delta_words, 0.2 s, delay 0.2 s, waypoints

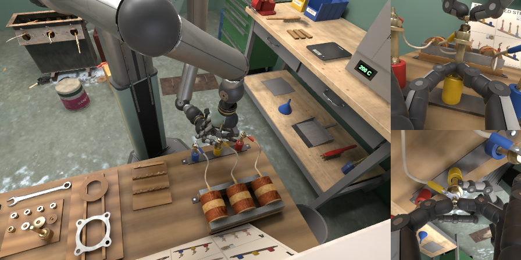R 112 632 495, -2 100 3, -97 -3 25, 4, tips 0 -13 129, 23 84 143, 0 9 131, -23 78 145. L 109 699 516, 42 -19 -88, -91 -10 -41, 0, tips 0 8 144, 23 -95 136, 0 -5 147, -23 -93 137. Base. Camera 762, 2 77 64, 100 -3 0

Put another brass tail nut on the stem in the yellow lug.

R right 1 down 7 near 1 tipaway 0 close 4t500509495i500505497m500486491r500500500 L right 3 up 1 near 6 tipaway 0 open 1t500495499i500498499m500512495r500501501 B500500500
